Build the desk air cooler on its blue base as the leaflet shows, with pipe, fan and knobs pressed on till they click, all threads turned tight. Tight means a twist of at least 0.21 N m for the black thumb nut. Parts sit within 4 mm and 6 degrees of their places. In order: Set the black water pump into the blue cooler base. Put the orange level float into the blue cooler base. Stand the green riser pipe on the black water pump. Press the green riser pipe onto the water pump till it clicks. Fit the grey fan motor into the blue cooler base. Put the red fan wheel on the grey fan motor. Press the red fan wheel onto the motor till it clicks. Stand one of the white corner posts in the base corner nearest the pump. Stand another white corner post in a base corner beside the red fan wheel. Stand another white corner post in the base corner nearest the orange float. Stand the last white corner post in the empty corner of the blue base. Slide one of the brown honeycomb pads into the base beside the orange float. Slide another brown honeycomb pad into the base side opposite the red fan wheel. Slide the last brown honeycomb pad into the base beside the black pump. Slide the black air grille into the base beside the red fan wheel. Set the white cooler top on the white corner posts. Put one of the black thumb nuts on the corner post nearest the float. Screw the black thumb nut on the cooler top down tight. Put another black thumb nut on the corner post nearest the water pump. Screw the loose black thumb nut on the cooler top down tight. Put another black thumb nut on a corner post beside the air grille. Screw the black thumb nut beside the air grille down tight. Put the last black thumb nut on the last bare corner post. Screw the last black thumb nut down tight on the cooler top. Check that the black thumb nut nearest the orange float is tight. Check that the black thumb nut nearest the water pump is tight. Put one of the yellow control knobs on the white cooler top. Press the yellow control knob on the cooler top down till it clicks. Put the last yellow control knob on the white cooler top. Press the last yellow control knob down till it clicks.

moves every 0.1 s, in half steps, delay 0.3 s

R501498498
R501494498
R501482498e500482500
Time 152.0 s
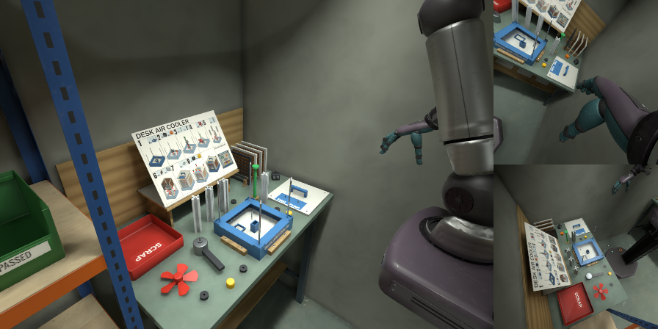C527 R633595455500600500432500574096t515488623i521606624m504606625r487607622l472604602e598492395

R501470498e500470500
R501464498e499464502
R501474498e499472502
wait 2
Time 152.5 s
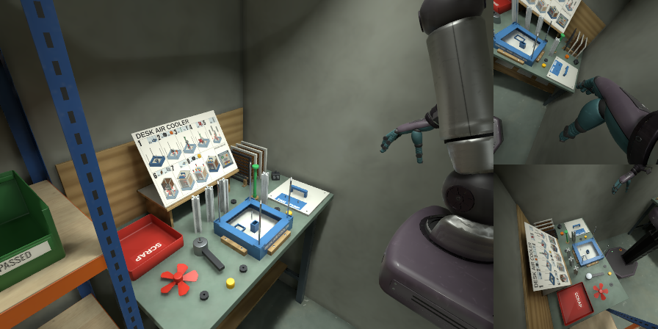C527 R633593455500600500432500574096t515488623i521606624m504606625r487607622l472604602e598491394

hold
hold
B503499501
B511495506
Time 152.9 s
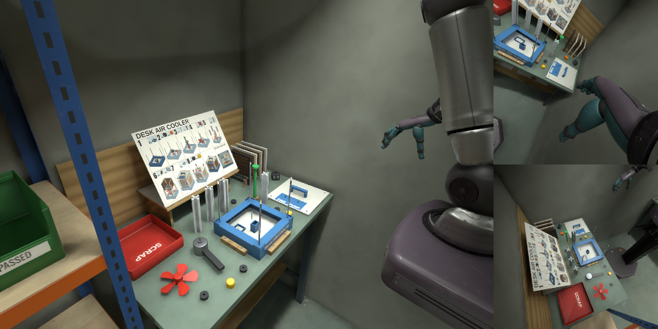C527 R633590455500600500432500574096t515488623i521606624m504606625r487607622l472604602e598487395

B525489514
B539482522
B550478527
B556475530
B558475531
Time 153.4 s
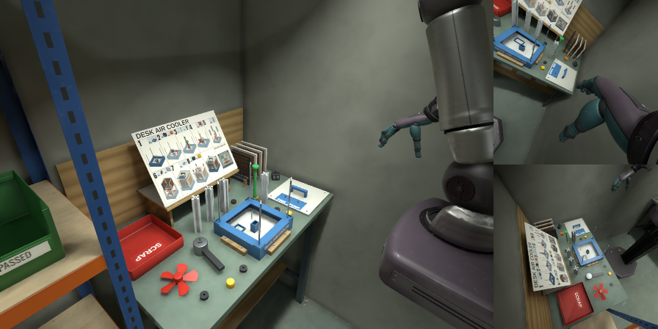C527 R630590458500600500431500572096t515488623i521606624m504606625r487607622l472604602e595487399

B555476530
B549479527
B539483522
B526489515
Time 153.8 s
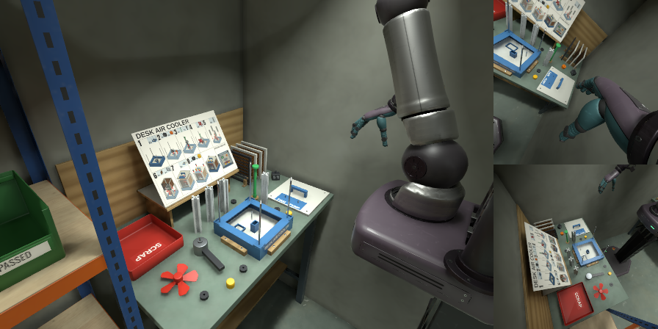C527 R612590482500600500425500566096t515488623i521606624m504606625r487607622l472604602e583487419

B511495507
hold
hold
hold
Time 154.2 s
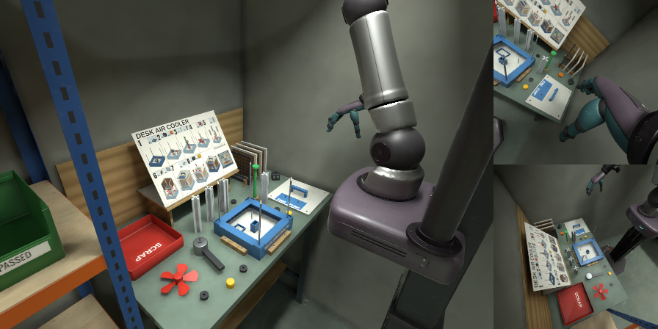C527 R597590499500600499421501561096t515488623i521606624m504606625r487607622l472604602e572487433

hold
hold
hold
hold
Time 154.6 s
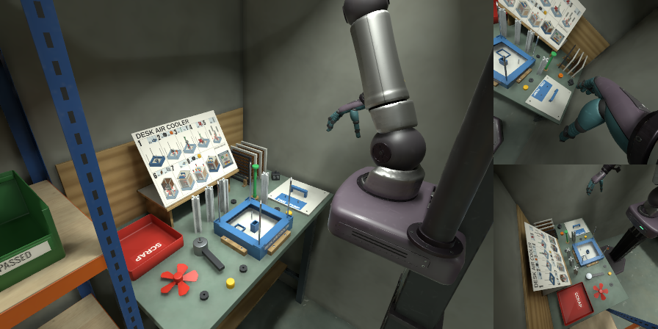C527 R597590498500600500421500561096t515488623i521606624m504606625r487607622l472604602e572487434

hold
Rm500499500
Ri498500500m500488501r500494501l500499500
Ri496500500m500457488r500467498l502482507
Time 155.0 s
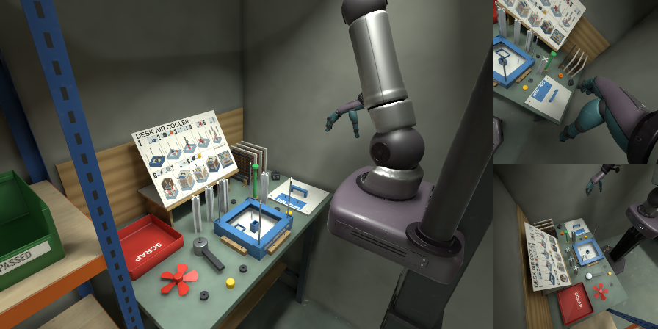C527 R597590499500600500421500561096t515488623i521606624m504606625r487607622l472604602e571487434

Ri495500500m502442464r502439474l505451500
Rm502458455r502446453l507438474
Ri498500500m502482466r504471452l505458454
Rr502493474l503487462
Rm500498493r500499492l501500483
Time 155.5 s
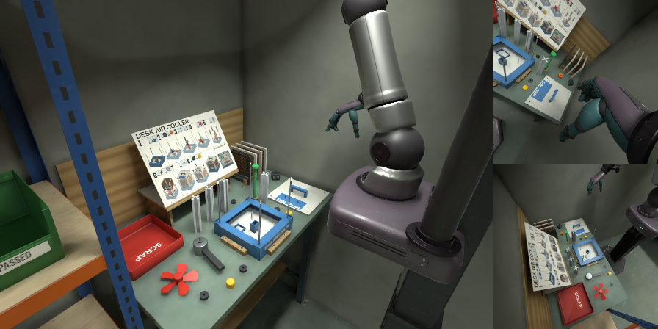C527 R597590499500600500421500561081t515488623i517606624m504562611r486568617l473581609e571487434

Rr500501495l501500494
R493488507500502500500t500510501i500490501l500500496
R478464524500510500500t500512501i500489501
R457456551500516500500t500514501i500486501r500500499l500500499
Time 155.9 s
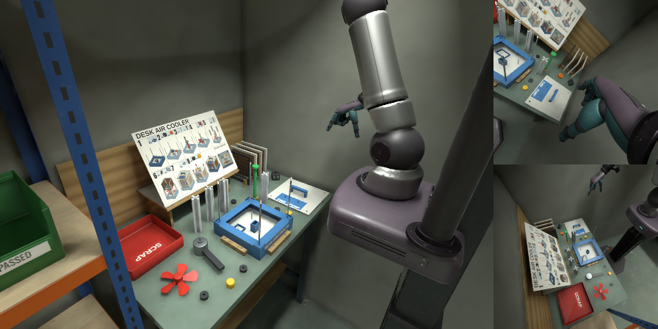C527 R597590499500600500421500561072t515488623i515605624m506544577r490539570l479539563e571487434

R431474582500524500500t500512500i500487500
R412510605500526500500t500513500i500487500
R402550616500524500500t500512500i500488500
R400582617502522501500t500512500i500488500
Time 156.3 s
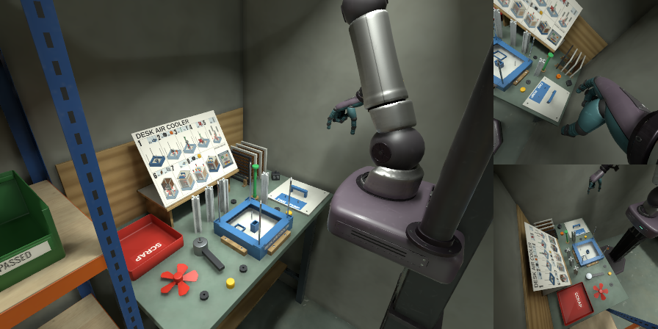C527 R594587502500600500423500564053t515500624i515593625m506543575r490540566l478539560e570486432

R405602613502518501500t500510500i500488500
R408612608502518501500t500509500i500488500
R413620604503516499500t500509500i500495500
R414624602503516499500t500505500
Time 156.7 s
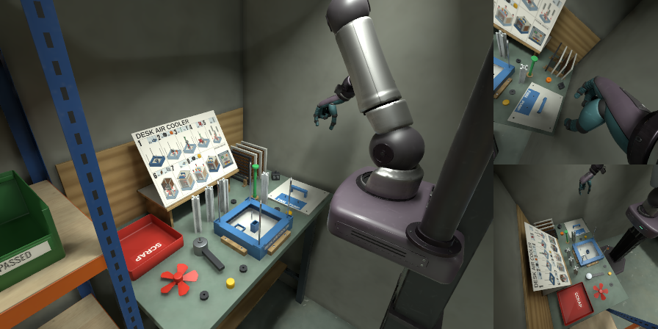C527 R581591518500600499432501573030t515515624i515577625m506543575r490540566l479539560e562493438

R416628598502516501500t501510498i501488497m500500499r500500499l500500499
R417630597502516501500t500503500i500498500r500500499l501500500
R418632595502516501500t501513496i501488496m500500499r500500499l500500499
R421634594502516501500t499498501i499504501m500500501r500500501l500500501
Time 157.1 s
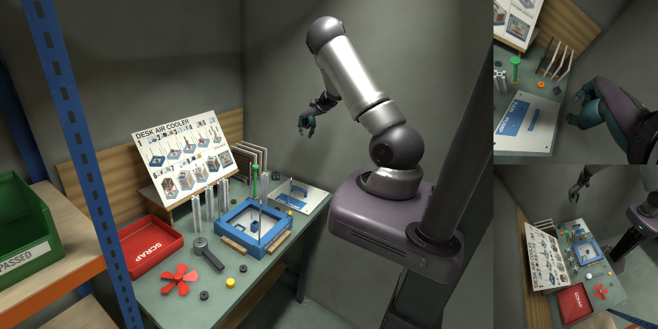C527 R567608535501600499438501579015t515526625i516568625m506543575r490540566l479539560e554507450

R423636591502516501500
R428640587502516501500t499494502
R433646578503516499500
R444646564503514499500
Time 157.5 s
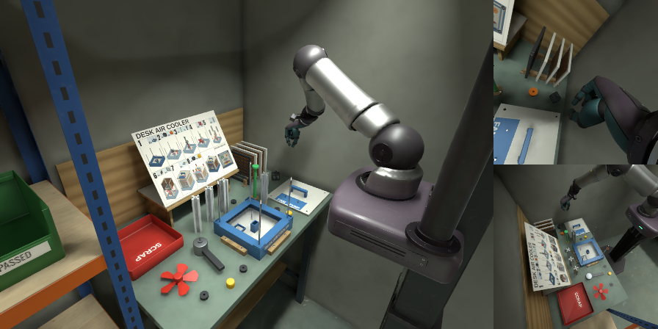C527 R554627550500600499445501583001t516535623i516558623m506543574r490540566l479539559e548525461

R461634544
R478606524502508501500
R492566509
hold
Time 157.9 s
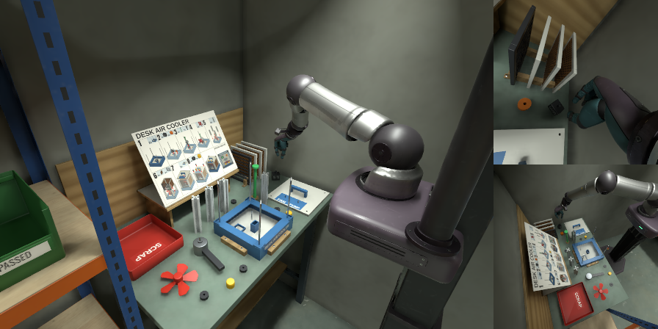C527 R543648563501600499452501587010t515529625i515564625m506543575r490540567l479539560e546547468

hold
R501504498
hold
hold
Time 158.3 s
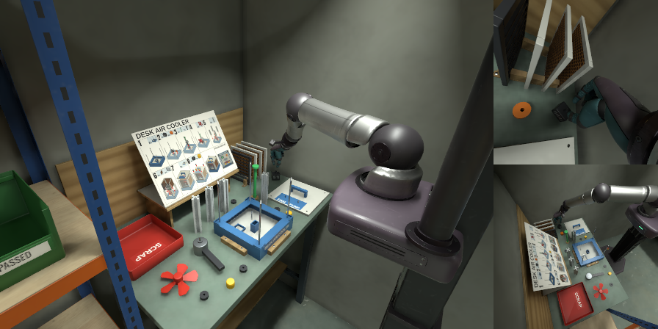C527 R541662566500600499455501589010t515529625i515564625m506543575r490540567l479539560e548559471

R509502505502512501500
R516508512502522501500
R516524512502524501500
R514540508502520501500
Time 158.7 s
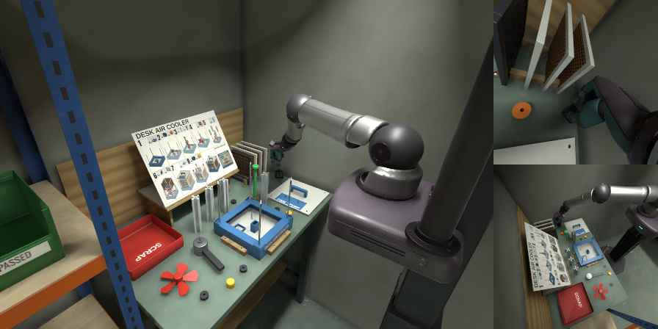C527 R541662566500600499455501589010t515529625i515564625m506543575r490540567l479539560e548560471

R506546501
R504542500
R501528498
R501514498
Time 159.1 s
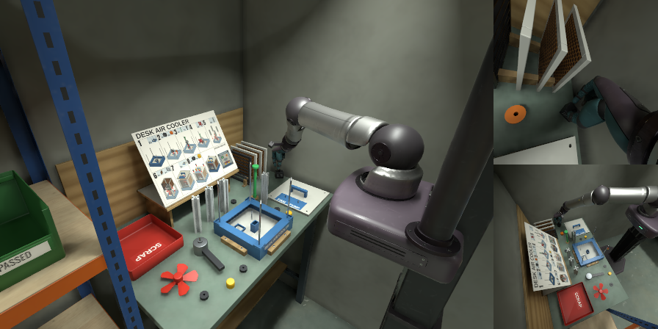C527 R542665568500600500464500593010t515529625i515564625m506543575r490540567l479539560e548563471

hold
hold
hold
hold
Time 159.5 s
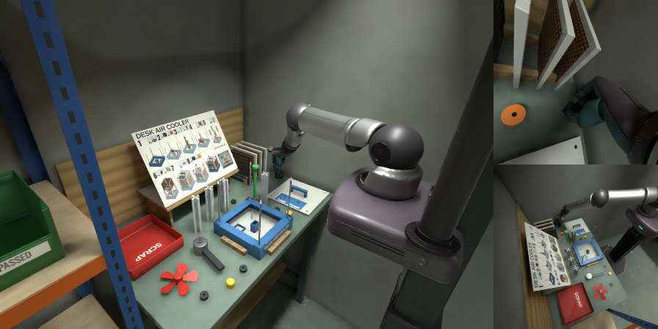C527 R543671568499600500466500594010t515529625i515564625m506543575r490540567l479539560e548568471

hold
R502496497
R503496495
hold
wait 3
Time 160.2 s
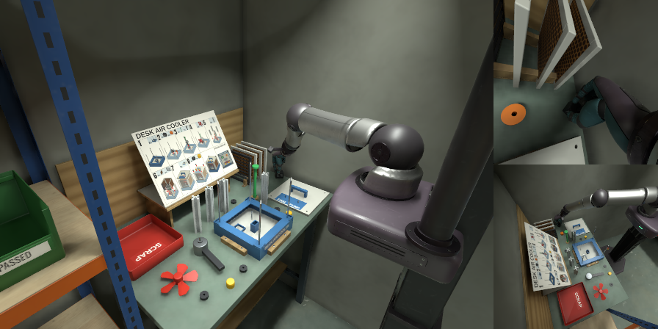C527 R543671568499600500466499594010t515529625i515564625m506543575r490540567l479539560e549568471

R499476497
R499456497
R499440497
R502438497
R502454497
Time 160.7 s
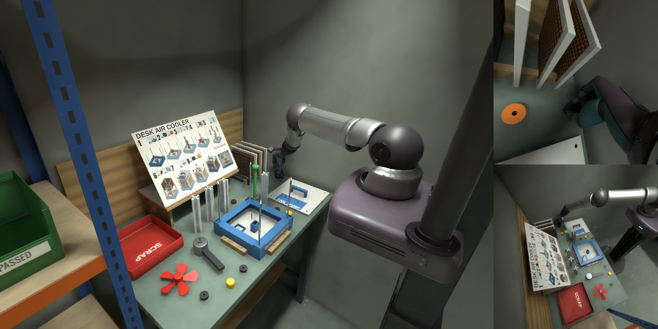C527 R543670568499600500466500594010t515529625i515564625m506543575r490540567l479539560e548567471

hold
hold
R501494498
hold
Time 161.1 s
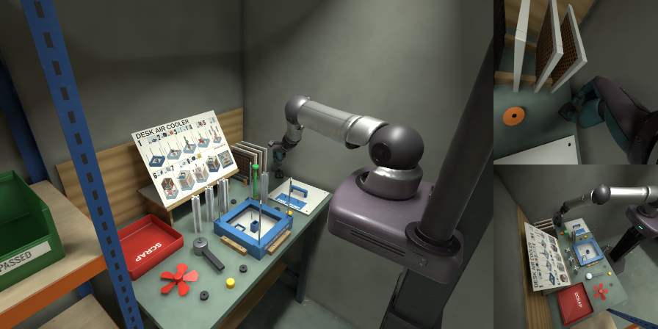C527 R543662568499600501467499594010t515529625i515564625m506543575r490540567l479539560e546561470

hold
R503500502505488489500
R507504507510476480500
R513508513514462469500
R516512517518456464500
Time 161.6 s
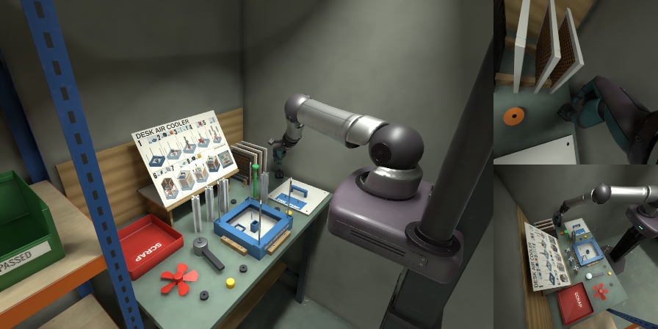C527 R543661568499600500466499594010t515529625i515564625m506543575r490540567l479539560e546560470

R515526514517460468500
R513542510514468473500
R509550505509480485500
R504546500
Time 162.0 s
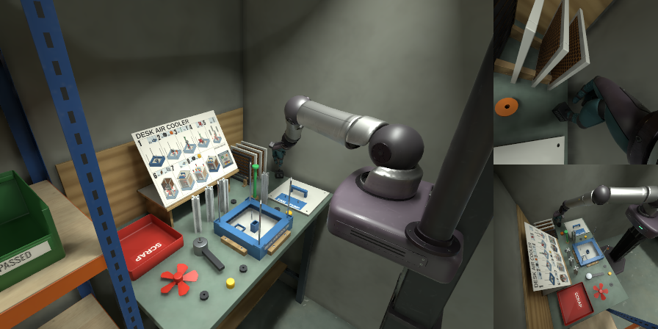C527 R545662570511599507453499588010t515529625i515564625m506543575r490540567l479539560e546562470

R501532498
hold
hold
hold
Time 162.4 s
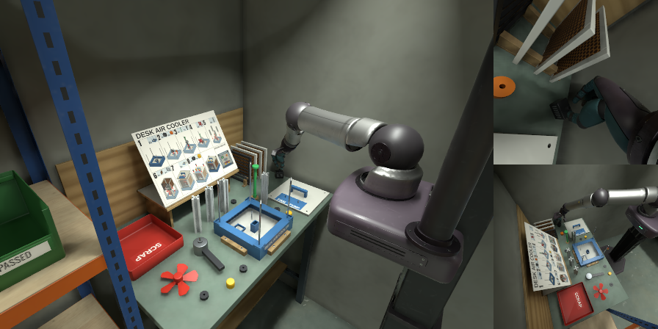C527 R547668572521597515441500580010t515529625i515564625m506543575r490540567l479539560e548567471

hold
Rt500506500i500496500
hold
Rt500506500i500496500
Rt500505500i500496500
